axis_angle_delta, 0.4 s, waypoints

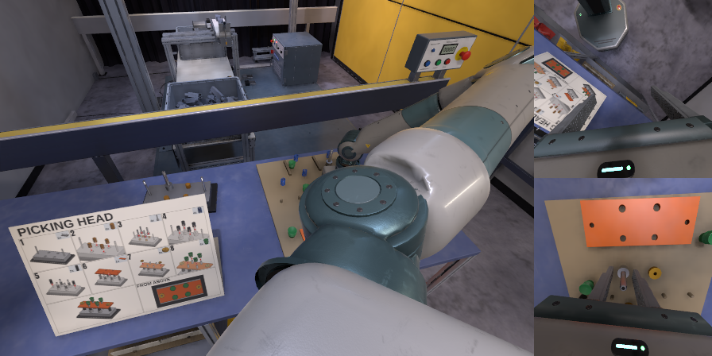R 134 -683 36, 0 0 -100, 86 50 0, 44. L 498 154 367, 0 0 -100, 0 100 0, 128. Base. Head -62 45. Camera 91 -75 720, 33 -63 -70, -89 -46 0

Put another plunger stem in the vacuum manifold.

right position: 0.0 0.1 -1.2; rotation: -0.88 -0.47 -0.02 0.2
left position: -0.1 0.1 0.0; rotation: -0.76 -0.65 0.09 0.1
base: 0.0 0.0 0.1
head: 0.5 0.0
